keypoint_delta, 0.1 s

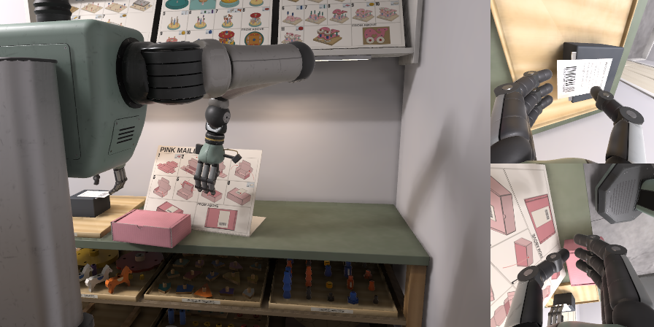R -123 333 1210, -16 99 5, -33 0 -94, 7, tips 0 -13 145, 23 11 147, 0 11 146, -23 12 147. L -545 387 1466, -38 92 6, -91 -39 16, 57, tips 0 37 145, 23 -38 147, 0 -37 146, -23 -38 147. Base. Camera 508, 0 21 98, 100 2 0

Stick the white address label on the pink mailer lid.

R499500500503500504500500496t500500500i500501500m500500500r500500500 L498523500486490502494501501t500504500i500500500m500498500r500499500 B500500500
